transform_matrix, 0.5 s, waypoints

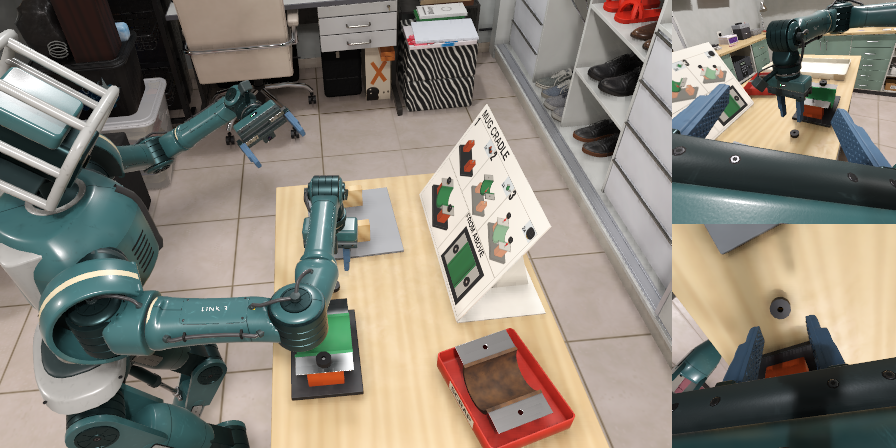R 487 -104 87, 0 1 -100, 89 -46 0, 46. L 467 124 265, 11 -99 -7, -94 -8 -33, 110. Base. Camera 207 -893 997, 25 68 -69, 91 -41 -6
right matrix: 0.464 0.886 -0.001 0.487 0.886 -0.464 0.005 -0.104 0.004 -0.003 -1.000 0.087; gripper: 0.046
left matrix: -0.319 -0.941 0.113 0.467 -0.103 -0.084 -0.991 0.124 0.942 -0.328 -0.070 0.265; gripper: 0.110
base: 0.000 0.000 0.000

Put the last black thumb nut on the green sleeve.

right matrix: 0.454 0.891 -0.002 0.483 0.891 -0.454 0.005 -0.103 0.003 -0.004 -1.000 0.017
left matrix: -0.319 -0.941 0.113 0.467 -0.103 -0.084 -0.991 0.124 0.942 -0.327 -0.070 0.265
